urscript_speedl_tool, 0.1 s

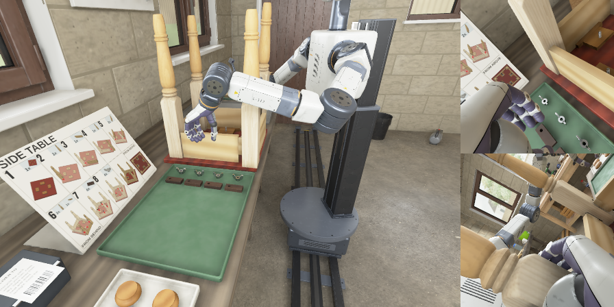R 144 246 1226, 93 -16 -34, -33 9 -94, 54, tips 14 13 124, 21 82 125, 4 82 125, -13 82 121, -29 82 109. L -88 333 744, 16 98 9, 85 -9 -51, 32, tips 15 -23 124, 21 -70 125, 4 -70 125, -12 -71 121, -28 -73 109. Base. Camera 1284, -2 47 88, 100 3 0

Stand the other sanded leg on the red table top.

speedl(in_tool([-0.024, 0.036, 0.055, 0.20, 0.09, -0.18]), a=5) # right
rq_move(152) # right
set_thumb([0.000, 0.000, 0.000]) # right
set_index([0.000, 0.000, 0.000]) # right
set_middle([0.000, 0.000, 0.000]) # right
set_ring([0.000, 0.000, 0.000]) # right
set_little([0.000, 0.000, 0.000]) # right
speedl(in_tool([0.000, 0.000, 0.000, 0.00, 0.00, 0.00]), a=5) # left
rq_move(170) # left
set_thumb([0.000, 0.000, 0.000]) # left
set_index([0.000, 0.000, 0.000]) # left
set_middle([0.000, 0.000, 0.000]) # left
set_ring([0.000, 0.000, 0.000]) # left
set_little([0.000, 0.000, 0.000]) # left
set_base([0.000, 0.000, 0.00])
